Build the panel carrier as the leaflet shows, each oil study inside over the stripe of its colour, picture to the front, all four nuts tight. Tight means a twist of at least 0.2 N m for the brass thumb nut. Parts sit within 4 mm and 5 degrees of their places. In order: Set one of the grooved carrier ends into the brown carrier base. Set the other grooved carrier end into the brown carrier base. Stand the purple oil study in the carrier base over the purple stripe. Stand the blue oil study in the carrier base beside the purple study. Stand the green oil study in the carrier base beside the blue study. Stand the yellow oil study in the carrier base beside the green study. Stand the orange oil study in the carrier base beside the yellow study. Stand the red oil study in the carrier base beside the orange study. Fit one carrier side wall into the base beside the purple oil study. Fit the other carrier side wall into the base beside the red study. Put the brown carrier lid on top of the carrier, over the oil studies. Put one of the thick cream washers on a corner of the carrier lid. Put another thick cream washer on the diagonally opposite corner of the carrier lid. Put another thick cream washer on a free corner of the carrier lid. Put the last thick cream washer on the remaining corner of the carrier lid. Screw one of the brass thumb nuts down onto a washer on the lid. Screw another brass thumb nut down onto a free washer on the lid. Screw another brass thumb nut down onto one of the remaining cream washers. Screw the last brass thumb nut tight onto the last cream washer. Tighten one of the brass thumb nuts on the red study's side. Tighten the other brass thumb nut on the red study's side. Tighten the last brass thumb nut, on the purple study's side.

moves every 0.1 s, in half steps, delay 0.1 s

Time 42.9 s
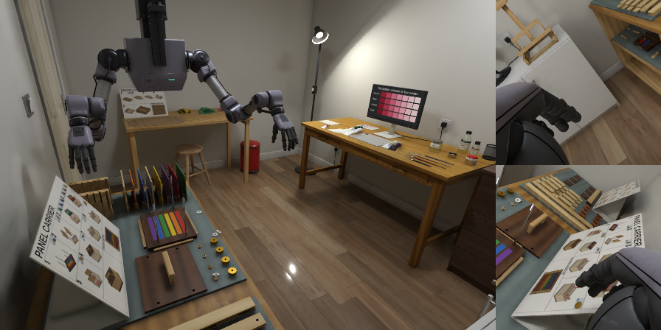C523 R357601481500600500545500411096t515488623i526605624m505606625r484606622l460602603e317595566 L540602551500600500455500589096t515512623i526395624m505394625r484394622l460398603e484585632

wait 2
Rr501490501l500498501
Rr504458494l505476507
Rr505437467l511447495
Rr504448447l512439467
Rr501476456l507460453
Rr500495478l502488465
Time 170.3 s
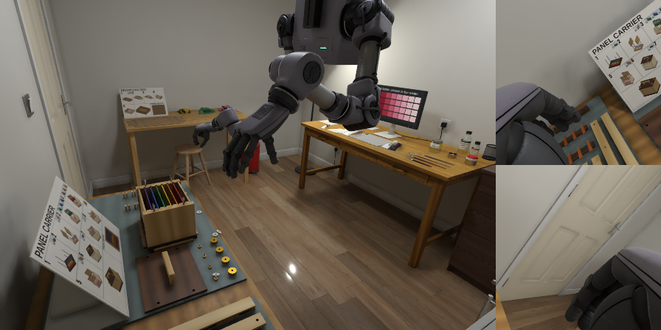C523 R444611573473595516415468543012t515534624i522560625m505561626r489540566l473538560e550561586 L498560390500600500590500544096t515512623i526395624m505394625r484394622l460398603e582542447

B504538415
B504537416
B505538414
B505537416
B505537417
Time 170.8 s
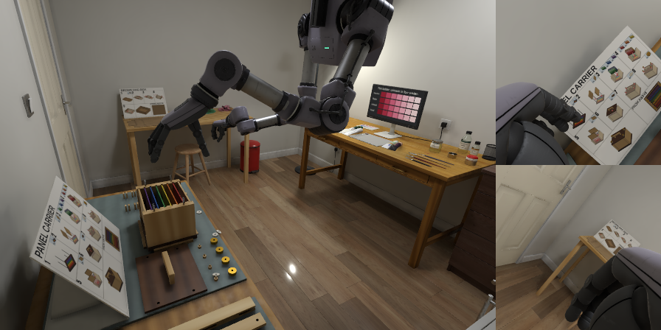C523 R466611598480595525436468570012t515534624i522560625m505561626r489540566l473538560e572562572 L452560408500600500600500510096t515512623i526395624m505394625r484394622l460398603e548542431

B504536419
B504535421
B504534423
B504533426
B504532427
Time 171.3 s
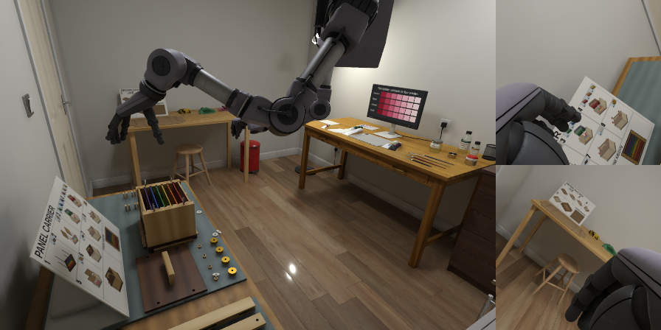C523 R488611612487595529457468585012t515534624i522560625m505561626r489540566l473538560e582562559 L423560432500600500598500482096t515512623i526395624m505394625r484394622l460398603e524542428

B504530432
B503529434
B503527438
B502526441
B502525445
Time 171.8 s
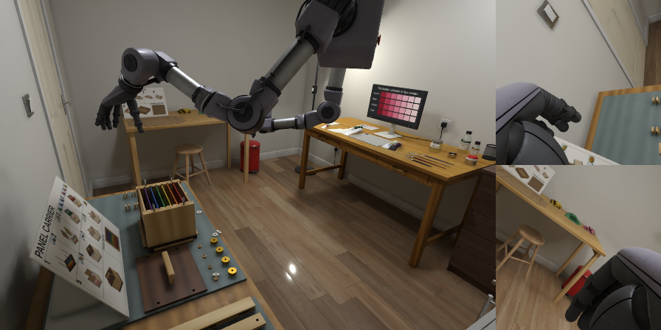C523 R511611618495595531480468593012t515534624i522560625m505561626r489540566l473538560e589561543 L403560461500600500591500458096t515512623i526395624m505394625r484394622l460398603e499542432

B502523449
B502521452
B502519457
B502517461
B501515466
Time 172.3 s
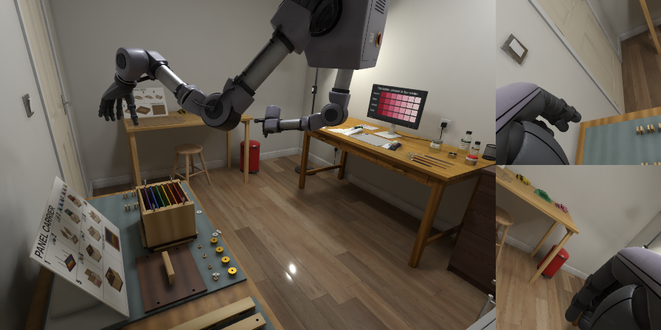C523 R530611619502595532499468595012t515534624i522560625m505561626r489540566l473538560e591561529 L392560486500600500581500441096t515512623i526395624m505394625r484394622l460398603e479542440

B501513471
B501511476
B500509481
B500506485
B500504491
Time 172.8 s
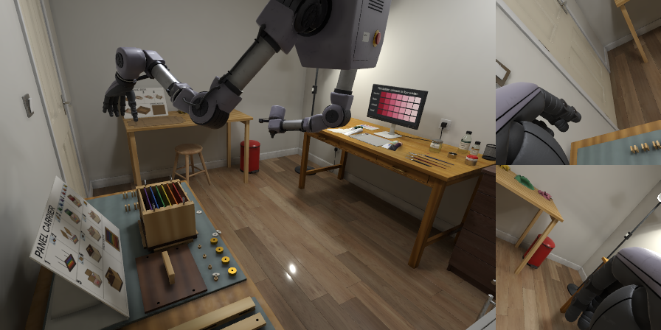C523 R538611618504595532507468595012t515534624i522560625m505561626r489540566l473538560e591561523 L390560498500600500575500434096t515512623i526395624m505394625r484394622l460398603e472542444

hold
hold
hold
hold
hold
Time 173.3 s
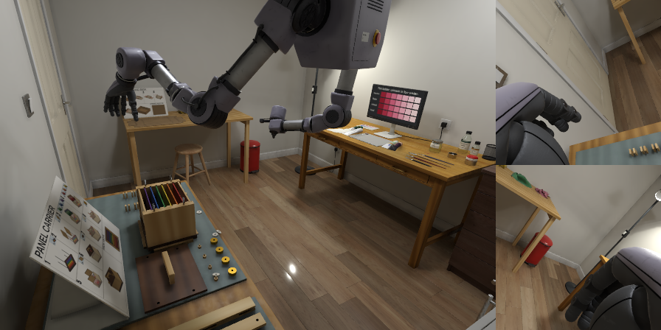C523 R539611618505595532508468594012t515534624i522560625m505561626r489540566l473538560e591561522 L390560499500600500575500434096t515512623i526395624m505394625r484394622l460398603e471542444

L513518482500494500500t500498501i500502501m500503500r500503500l500502501
L524540461500486500500t500494501i499506501m500506500r501506500l501504502
L534558442500480500500t500491501i499509501m500509500r501509500l501507503
L538564433501474502500t500490501i499510500m500511500r501510500l501507503
L544570427501472502500t500489500i499510500m500511500r501511500
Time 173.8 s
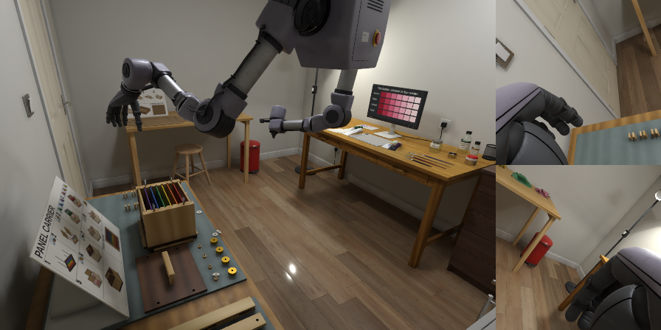C523 R539611618505595532508468594012t515534624i522560625m505561626r489540566l473538560e591561522 L396571487499600500584501445085t515503624i525404626m505403625r485403622l462405606e480547430

L544572427502474499500t500489500i499510500m500511500r501511500l501505502
L543574426502474499500t500489500i499510500m500511500r501511500l501506502
L542570428500474500500t500489500i499511500m500511500r501511500l502508502
L543570430500474500500t500489500i499511500m500511500r501511500l502510501
L542570431500474500500t500490500i499511500m500511500r501511500l502510501
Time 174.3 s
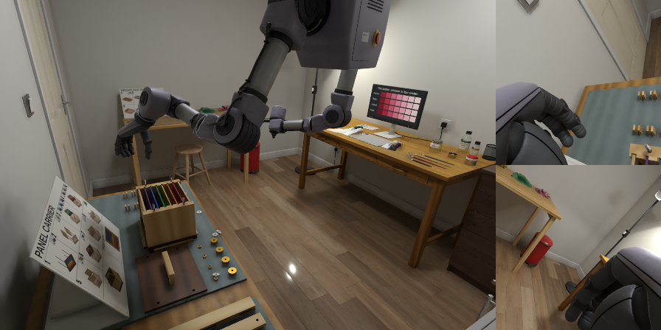C523 R539611618505595532508468594012t515534624i522560625m505561626r489540566l473538560e591561522 L407589469499600501594501466055t515488625i524419626m505419625r486419622l464413609e493548412

L541572429500474500500t500491500i500505500m500505500r500505500l502510500
L542572428500474500500t500498500i500505500m500505500r500505500l501505500
L544572427500474500500t500497500m500503500l501504500
L543570430501474502500m500501500l501504500
L543572430501474502500t500490498i500506499m500503499l501504500
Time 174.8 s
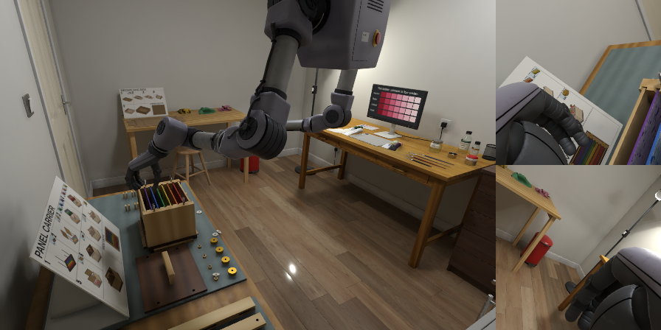C523 R539611618505595532508468594012t515534624i522560625m505561626r489540566l473538560e591561522 L419609449499600501600501491036t515479625i523428626m505428625r487428622l466425609e508547399

L543572430498474501500t500498500i500501500m500501500l500502500
L542570428498474501500l500501500
L544572427500472500500
L544572427500472500500
L542568431501474502500
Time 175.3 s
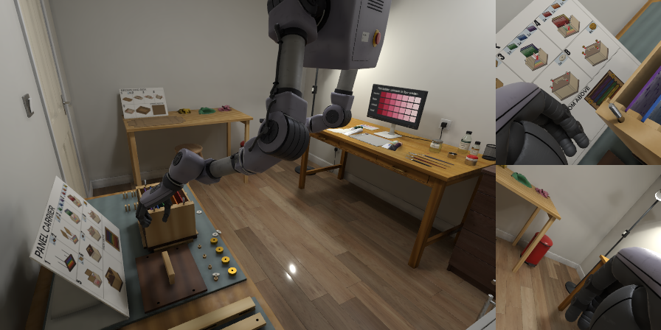C523 R539611618505595532508468594012t515534624i522560625m505561626r489540566l473538560e591561522 L431628429498600501599502516032t515476625i523430626m505429625r487429622l467428609e520546396

L540568432501476502500
L541566434500476500500
L529556454500482500500
L515544473500490500500
L505524488498494501500
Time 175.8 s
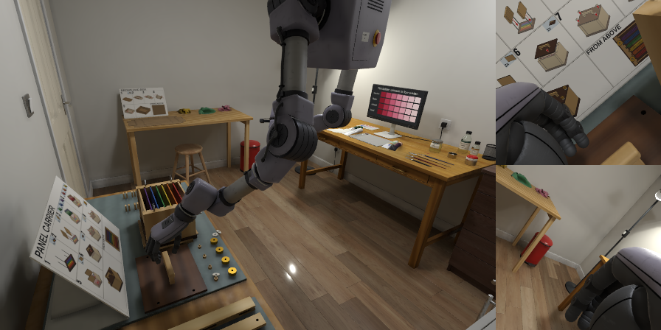C523 R539611618505595532508468594012t515534624i522560625m505561626r489540566l473538560e591561522 L440646414497600501593502535032t515477625i523430626m505429625r487429622l467428609e525548398

hold
L500500500500500500500
hold
hold
L498514501t500499500i500501500m500502500r500502500l500502500
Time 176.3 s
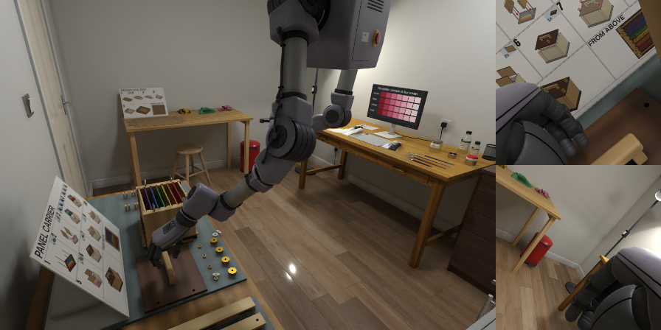C523 R539611618505595532508468594012t515534624i522560625m505561626r489540566l473538560e591561522 L441648412497600500593503537032t515477625i523430626m505429625r487429622l467428609e525549400

L498528501t500496499i500503499m500501500
L498530501t500499500i500501500m500501500l500501500
L497526499m500501500r500501500l500501500
L497514499
hold
